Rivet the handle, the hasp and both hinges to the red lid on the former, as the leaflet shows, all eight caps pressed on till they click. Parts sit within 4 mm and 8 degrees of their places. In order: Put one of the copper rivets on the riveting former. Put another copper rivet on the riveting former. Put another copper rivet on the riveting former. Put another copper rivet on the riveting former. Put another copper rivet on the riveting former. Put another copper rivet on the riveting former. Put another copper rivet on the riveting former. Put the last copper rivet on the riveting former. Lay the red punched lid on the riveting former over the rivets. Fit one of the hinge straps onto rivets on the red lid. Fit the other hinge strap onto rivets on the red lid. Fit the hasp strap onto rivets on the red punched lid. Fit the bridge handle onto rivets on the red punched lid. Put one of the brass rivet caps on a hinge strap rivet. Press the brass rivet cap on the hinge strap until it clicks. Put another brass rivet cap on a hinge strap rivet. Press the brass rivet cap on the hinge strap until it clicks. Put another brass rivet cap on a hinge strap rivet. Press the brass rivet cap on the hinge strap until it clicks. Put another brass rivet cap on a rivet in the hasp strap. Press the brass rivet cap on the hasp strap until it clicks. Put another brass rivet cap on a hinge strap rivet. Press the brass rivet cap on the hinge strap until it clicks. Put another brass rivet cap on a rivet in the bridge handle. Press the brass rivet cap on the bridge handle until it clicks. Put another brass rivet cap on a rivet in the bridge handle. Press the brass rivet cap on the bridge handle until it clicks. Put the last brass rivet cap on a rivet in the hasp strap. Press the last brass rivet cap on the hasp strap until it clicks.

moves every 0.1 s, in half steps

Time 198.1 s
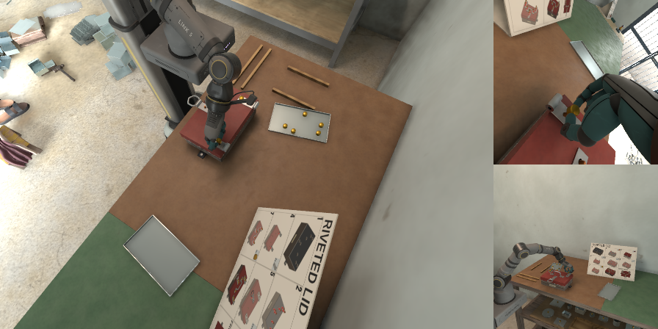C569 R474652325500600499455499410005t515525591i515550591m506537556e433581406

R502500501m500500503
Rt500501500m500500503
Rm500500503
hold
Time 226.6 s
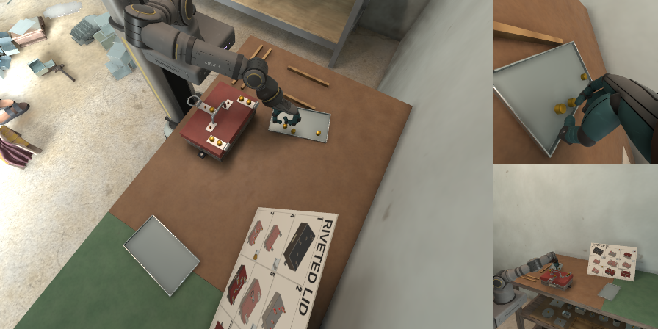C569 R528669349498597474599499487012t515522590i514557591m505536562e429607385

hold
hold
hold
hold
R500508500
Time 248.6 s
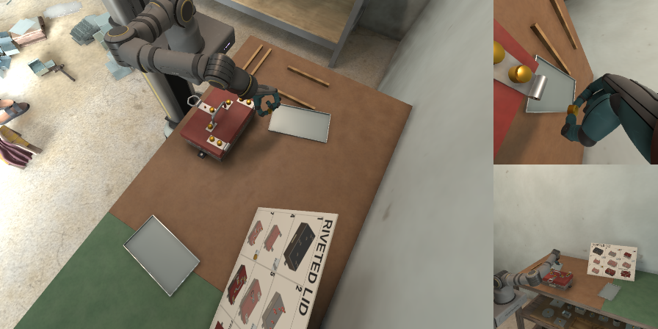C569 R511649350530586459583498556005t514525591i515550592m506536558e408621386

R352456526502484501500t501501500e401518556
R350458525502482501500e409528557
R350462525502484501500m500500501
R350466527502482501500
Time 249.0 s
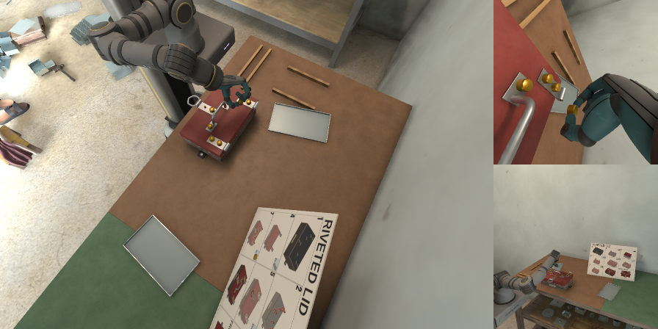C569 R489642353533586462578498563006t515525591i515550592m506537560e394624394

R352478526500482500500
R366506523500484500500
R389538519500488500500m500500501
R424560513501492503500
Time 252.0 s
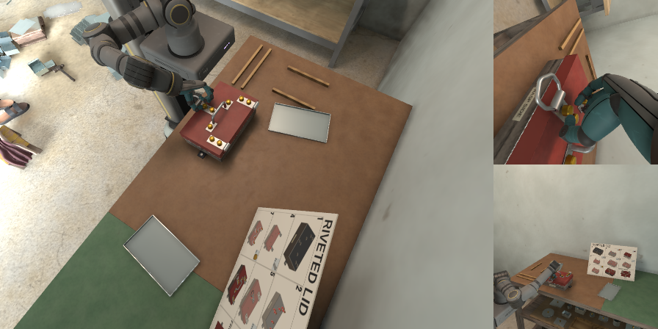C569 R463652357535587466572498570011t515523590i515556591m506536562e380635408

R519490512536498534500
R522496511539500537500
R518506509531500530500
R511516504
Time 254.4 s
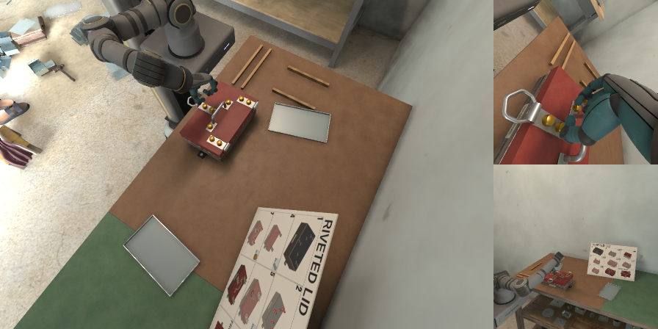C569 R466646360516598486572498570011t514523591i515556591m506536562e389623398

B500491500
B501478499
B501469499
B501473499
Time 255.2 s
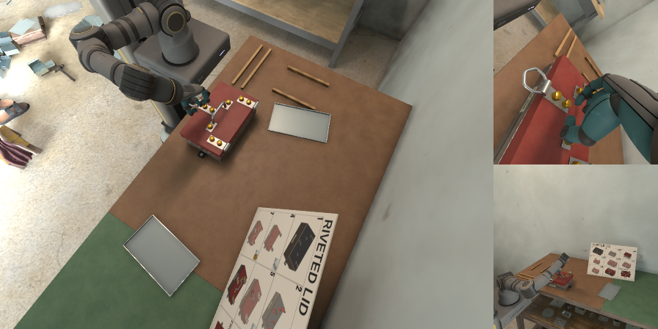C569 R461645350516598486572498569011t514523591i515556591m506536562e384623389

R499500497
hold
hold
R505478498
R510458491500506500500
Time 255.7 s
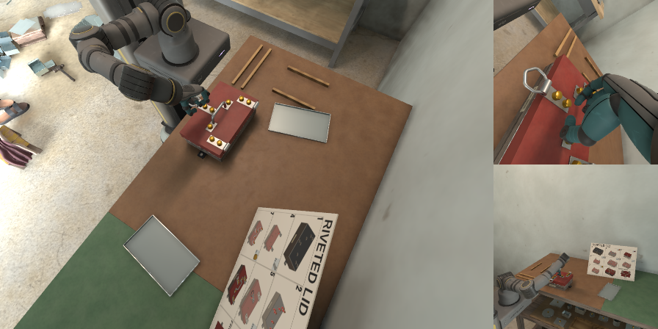C569 R460645350516598486572498569011t514523591i515556591m506536562e384623389

R527448476499524497500
R542452459496544494500
R559460444495562491500
R567466434494570489500
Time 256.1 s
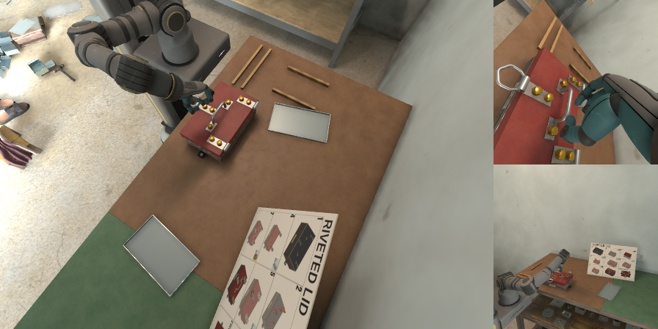C569 R464639347515598484580498560011t514523591i515556591m506536562e387618389

R573470430494574489500
R573472430492576486500e519458501
R575474431492576488500e525452501
R573476434492578488500
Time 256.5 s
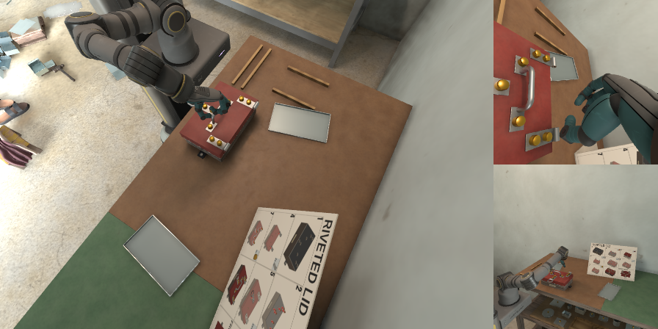C569 R476634335512596475597494522011t514523591i515556591m506536562e390611388

R572478442492576488500
R571482451492576488500
R570486465490576487500
R570492476492576488500
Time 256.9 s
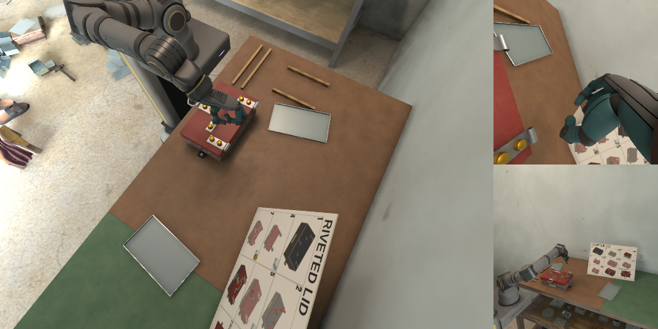C569 R486631327505595468598489483011t514523591i515556591m506536562e396600390

R571498494492568488500t501502499i500497499e580394549
R575506510493558491500t501501500i500498500
R582516539492548493500t500501500
R587528569493540495500t500504499i500497499m500500498
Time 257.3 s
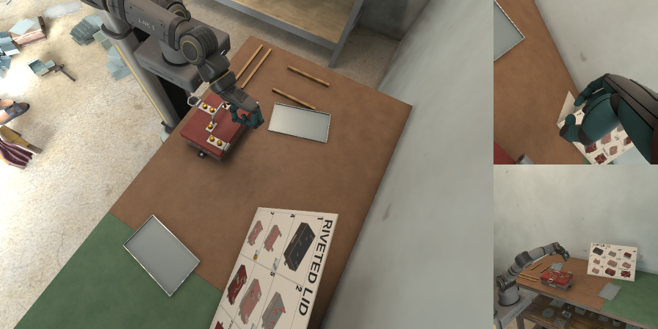C569 R495631327499594465588484456009t515524590i515554591m506536562e409584398

R584540598493534497500t500499500i500499500m499500500e617416591
R578550614494532498500t500502499i500497499m499500500e612432593
R567564619494530498500t500500501i500499501m500500502e600454578
R560574614494530498500t500501500i500499500m500500501e584478544
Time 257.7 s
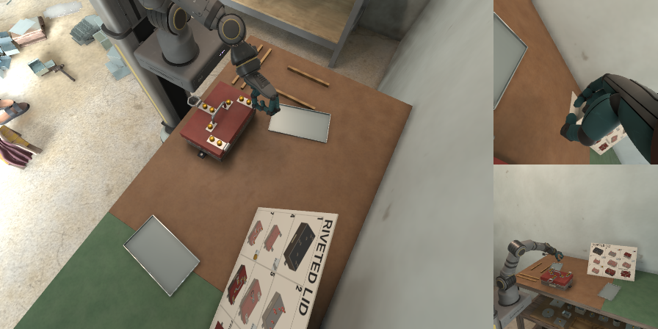C569 R508638343493592462577481439006t515526590i515552591m505536562e425573411

R551588600494526498500t500503499i500496499m500500499e564500502
R541598581496520499500t500499500i500499500m500501500e551518462
R532608562t500503499i500497499m500500499e544532438
R524612544t500500501i500502501m500500501e542540426
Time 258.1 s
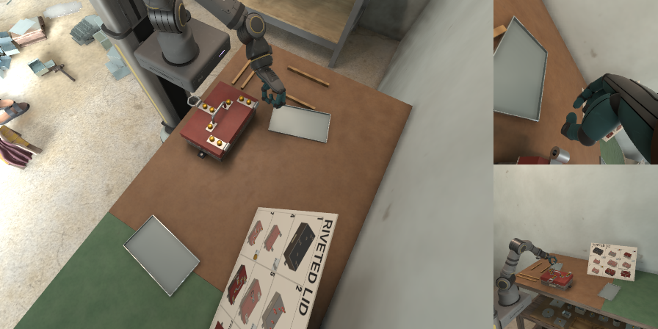C569 R515652356489592461570479431004t515527590i515550591m505537561e434574409

R515604527e537544428
R509590516
R503560508
R500534504
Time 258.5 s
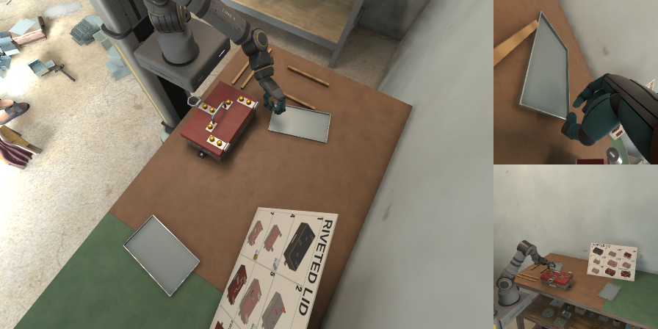C569 R517666360489591461569479431004t515527590i515552592m505536562e440580399

hold
hold
hold
R501500498
R501502498
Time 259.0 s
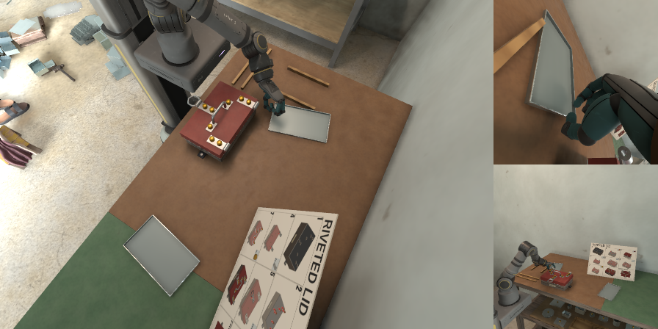C569 R517668360489592461569479431004t515527590i515552592m505536562e440581398

R499512497501500498500
R497524497
R497534497
R498536499
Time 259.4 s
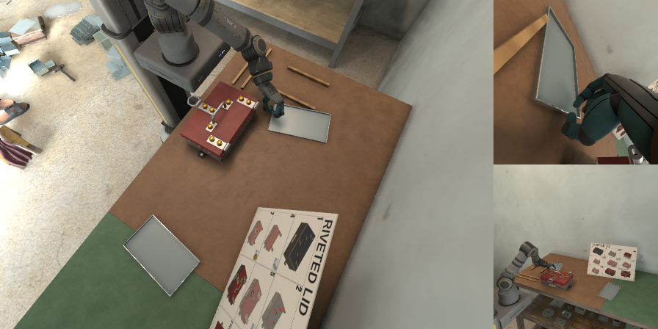C569 R516671360489592462569479431004t515527590i515552592m505536562e441582397

R498528499500498500500
hold
hold
Rt500503500i500497500
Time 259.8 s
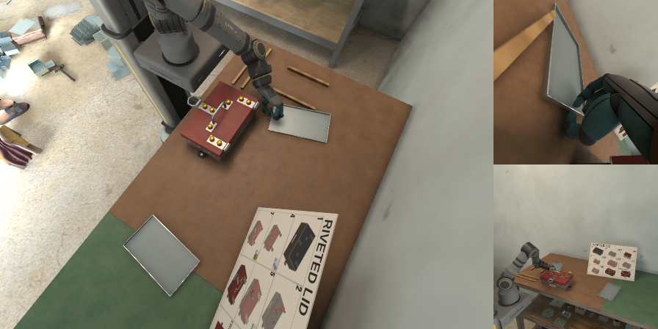C569 R516674360490592461570479431004t515528590i515552592m505536562e442584395

Rt500505500i500495500
R501502498i500495500
Rt500503500
Rt500502500i500501500
Rt500498500i500499500
Rt501502498i501495498m500500499
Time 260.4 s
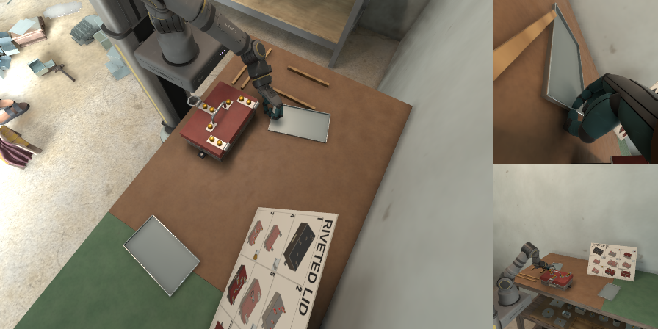C569 R516674360490592461570479431000t515532590i515548592m505536562e442584395

Rt501507495i502491495m500500497
Rt501510494i502489493
R506502496i502490494m500500497
R515502489t502510495i501490495m500500497
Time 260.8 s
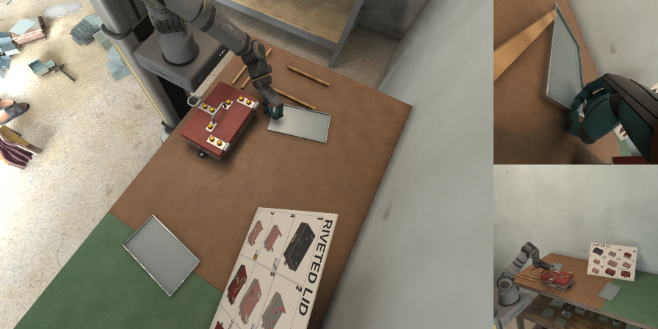C569 R517674360490592461570479431000t513532589i516546591m505536559e442584395

R532502478
R547502469m500500497
R557502464
R563502460
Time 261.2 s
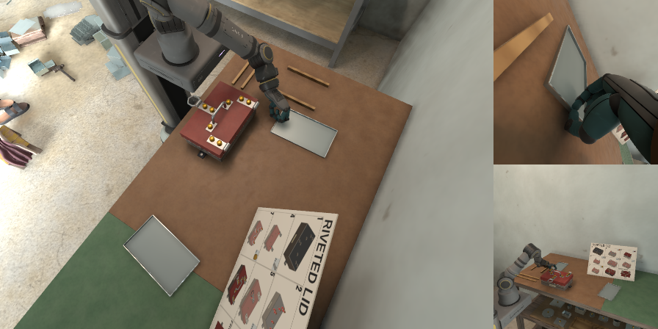C569 R523674356490592461570479431000t514532590i516545591m505536555e445587392

R564502458t503510494i502492495m500500498
R564502458
R564502458t503511494i502491495m500501498e537544476
R566502459
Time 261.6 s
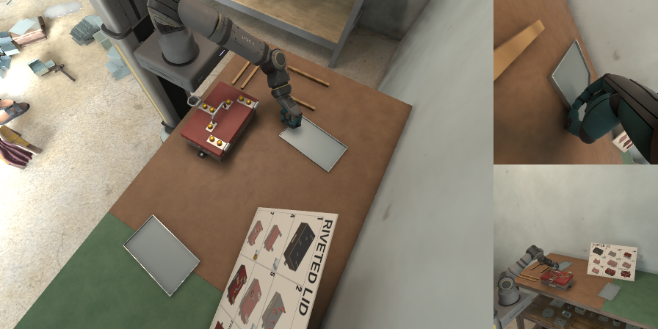C569 R532674350489592462570479431000t514533589i516544591m505537553e450593389

R566502459
R564502457
R564502458
R565502461
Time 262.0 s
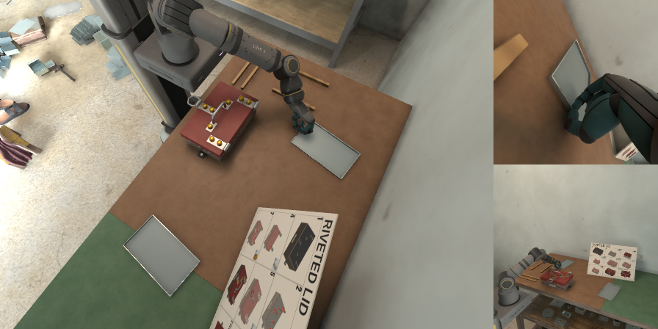C569 R542674344489592462569479431000t514533590i516544591m505537553e456599387

R566502474
R568502492
R562502516
R554502538
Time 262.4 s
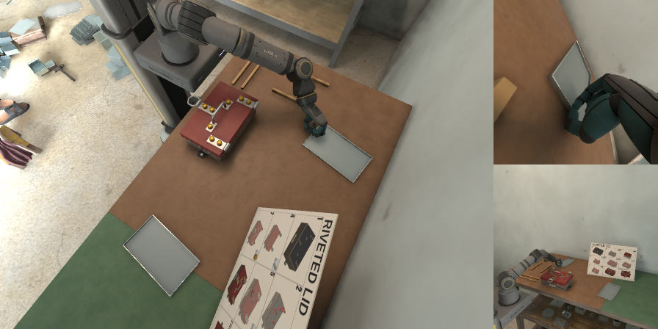C569 R551674343489592462569479431000t514533590i516544591m505537553e464605388

R548502553e535518516
R544502563
R543502564
R543502566
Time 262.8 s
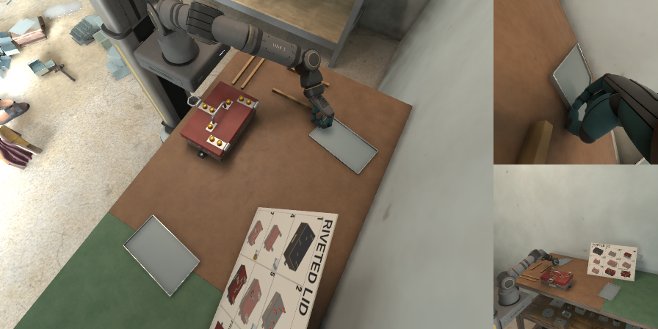C569 R558674352490592461569479431000t515533590i516545591m505537553e469607390

R541502566
R541502566
R541502566
R541502566
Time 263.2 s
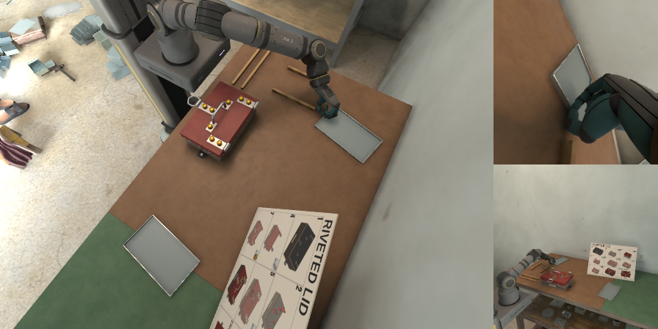C569 R563674360490592461569479431000t515533590i516545591m505537553e474609395

R540502563
R536502557t502508495i501493496e529520524
R524502542t501503499i501498499
R514502525t500499500i500501500
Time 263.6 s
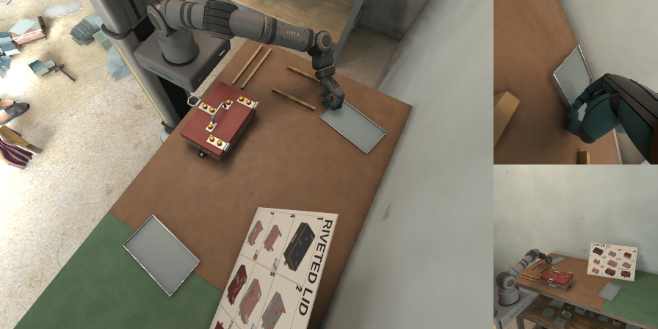C569 R568674368490592461569479431000t515533590i516545591m505537553e478611399

Rt500498500
Rt500497500i500502500
Rt500497500i499503500
Rt500496500i499504500
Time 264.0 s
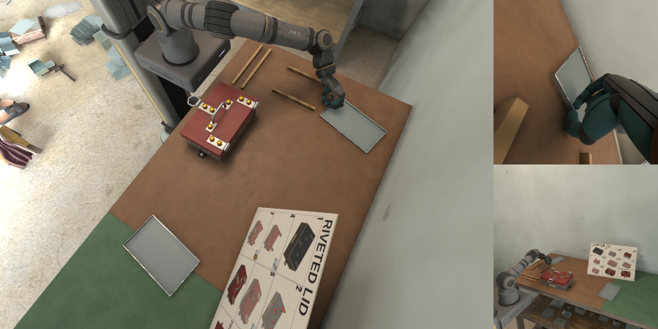C569 R569674370490592461570479431000t514530589i516547591m505537553e479612399

Rt500497500i499504500
hold
Ri500501500
Rt501498501
hold
Rt501498501
Ri500499500
Rt500498502
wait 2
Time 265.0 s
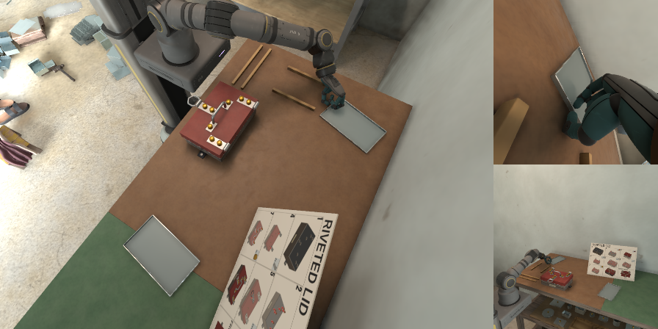C569 R569674370490592461570479431002t515529589i515550591m505537553e479612399

Rt500503501i500496501m500499510
Rt500504501
Ri500496501
Rt500504500i500495500
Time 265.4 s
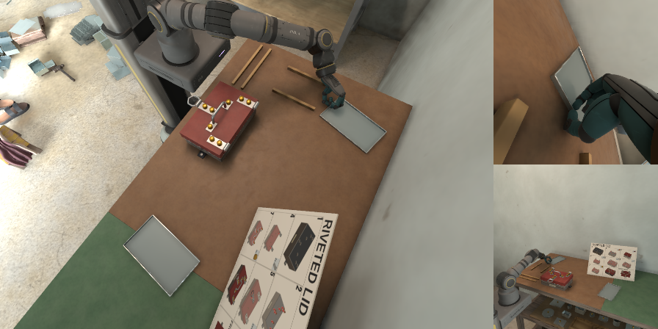C569 R569674370490592461570479431000t515532590i515547592m505536562e479612399

Rt500503500i501495500
Rt500504500i500499500
Rt500502498i500498498
Rt501506496i501493496m500500498
Rt502509493i503489493m500500497
Rt502510494
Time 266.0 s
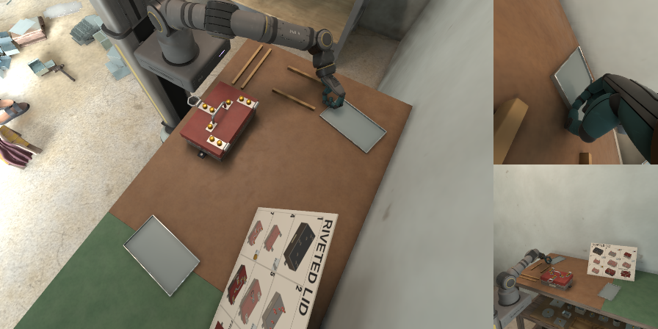C569 R569674370490592461570479431000t515533590i516545591m505536560e479612399

R501502503500492500500m500500497
R505502509500480500500
R509502516500466500500m500500497
R511502521500456500500
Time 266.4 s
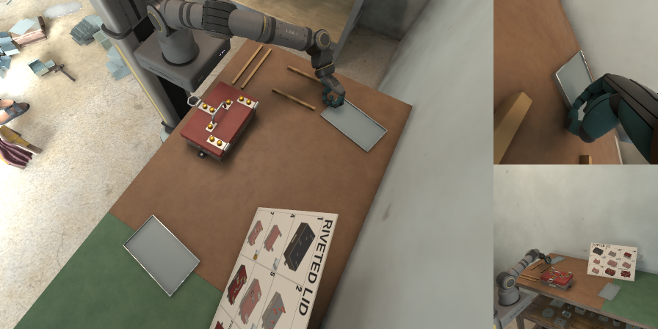C569 R570674371494592460576479438000t515533590i516545591m506537557e477610398

R512502524500452500500
R512502524500450500500m500500497
R511502521500456500500t501506497i501494497m500500499
R507502516t499500500i500499500m500500501
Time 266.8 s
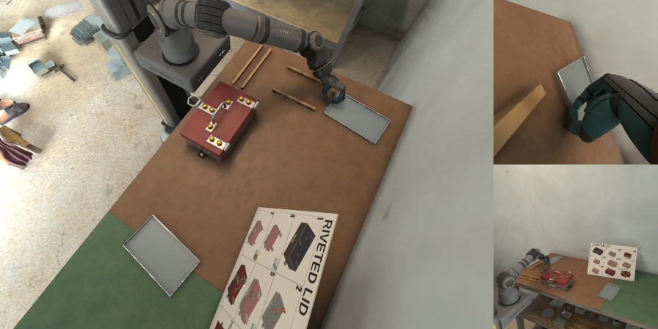C569 R572674375503591460588479458000t515533590i516545591m506537555e473607395

Rt500499500i500501500
Rt500498500i500501500
Rt500497500i500502500
Rt500497500i499503500
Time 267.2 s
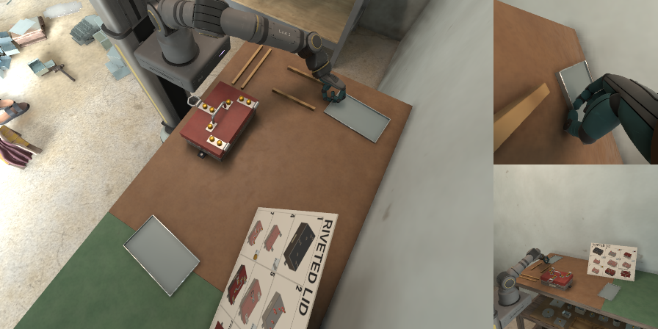C569 R572674375505592460590479462000t514531590i516547591m506537557e472606395

Rt500495500i499505500
hold
Rt501495501
Ri499500500
Rt501496501i500499500
Rt501496502
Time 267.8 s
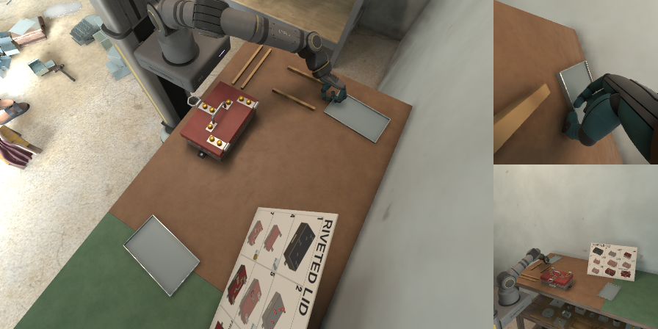C569 R572674375505592460590479462004t515527589i515551591m506537557e472606395

hold
hold
R498476499
R494448500501502498500t501496502i500502500m500500501
R478414502501516496500t500496502m500500503e474456507
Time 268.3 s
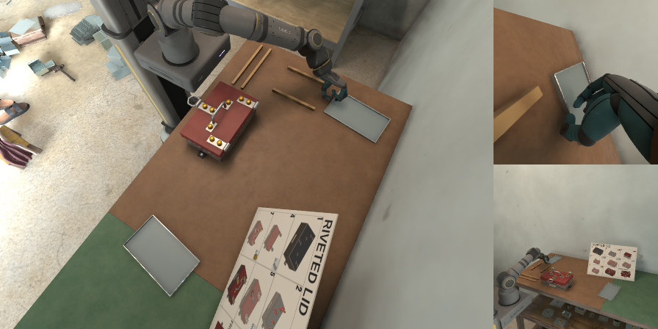C569 R572671376505592460590479462007t515524591i515552591m506537557e472605395

R457394507504532495500t499498500i499504500m500500504e467442513
R434384510505552493500t499500499m500500504e463432522
R415382514506566491500t499499499i499503500e462428530
R404384516506574490500i500502500
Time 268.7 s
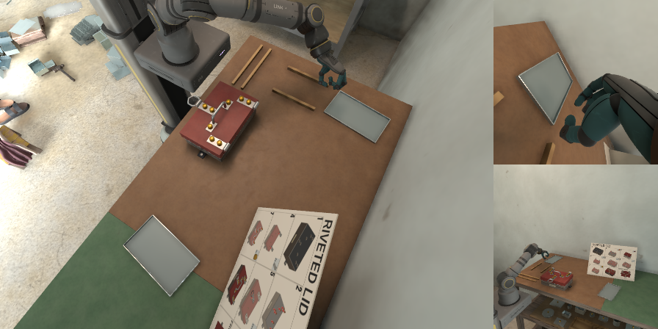C569 R562654377499593462577476440010t514523590i514556591m506536562e467596397

R398384518506578490500t500497500i500503500
R396386517506580490500
R396386517508580490500t500497500i500503500
R396386517508580490500
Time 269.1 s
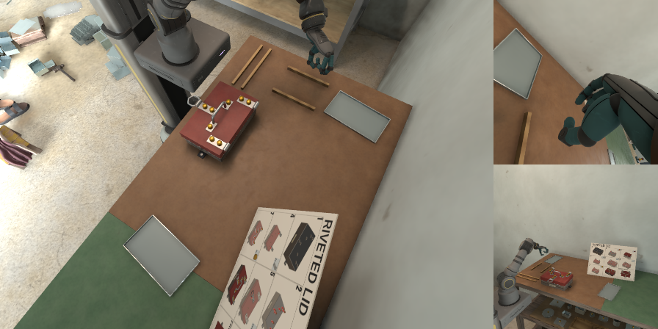C569 R547637379491594468546475415015t514520590i514559591m506536562e461586403

R401390517508576490500t499498500i499502500e473462537
R412406515507566492500e480472529
R431426512505554493500t500499500
R455452506503536497500i500501500
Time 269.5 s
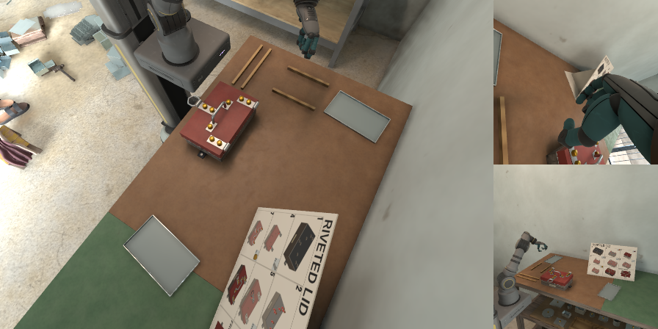C569 R535625381486596475517477404017t514519590i514560591m506536562e457581408

hold
hold
hold
R498498499
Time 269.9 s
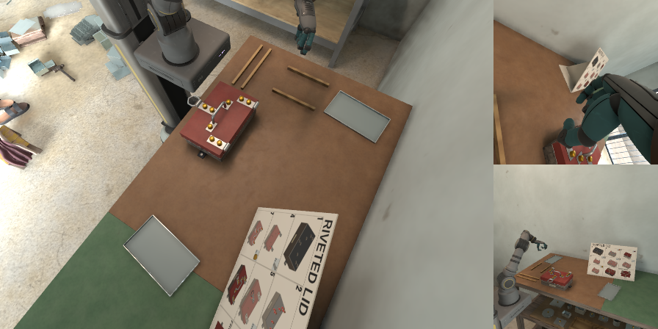C569 R532622382485596477509478403018t514518590i514561591m506536562e456580409

hold
hold
hold
hold
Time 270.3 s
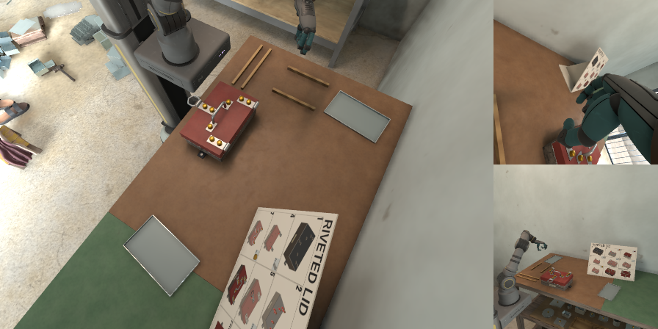C569 R532621382484596477509478403018t514518590i514561591m506536562e457580409

R499500497
hold
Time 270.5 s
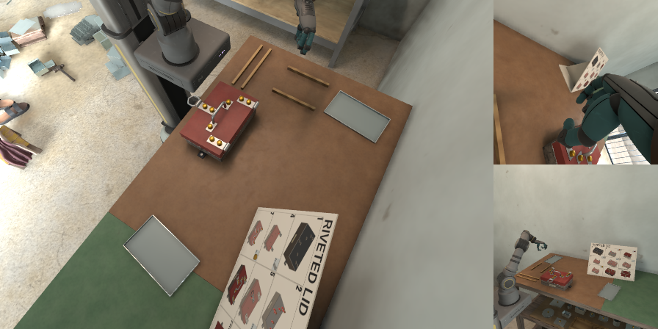C569 R532621382484596477509478403018t514518590i514561591m506536562e457580409

hold
R499498497
hold
hold
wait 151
done
